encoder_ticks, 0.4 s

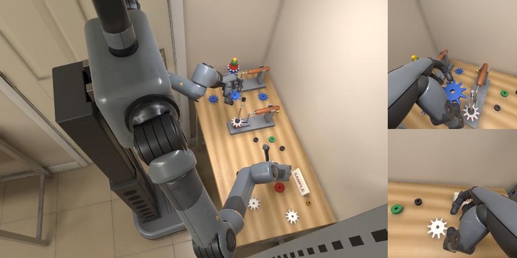R joints 10 52 -59 94 0 -33 112, 501 -210 76, 7 45 -89, 89 -43 -15, 14, tips 17 25 107, 26 67 109, 6 44 75, -13 40 67. L joints -8 27 -51 126 -26 -83 105, 416 84 236, 24 -34 -91, -74 -67 6, 29, tips 17 -16 108, 27 -78 109, 6 -45 64, -14 -43 57. Torso joints 932. Base. Camera 72 -495 1129, 13 47 -87, 95 -30 -2
2163,2643,1380,3119,2044,1672,3327,14,17,25,107,26,67,109,6,44,75,-13,40,67,1955,2354,1466,3483,1748,1109,3245,29,17,-16,108,27,-78,109,6,-45,64,-14,-43,57,932,0,0,2048

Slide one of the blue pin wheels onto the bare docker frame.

2160,2643,1381,3125,2039,1667,3329,14,17,25,107,26,68,109,6,44,74,-13,40,66,2019,2281,1442,3397,1735,1079,3244,14,20,-26,106,26,-66,106,6,-45,64,-13,-42,57,932,0,0,2048
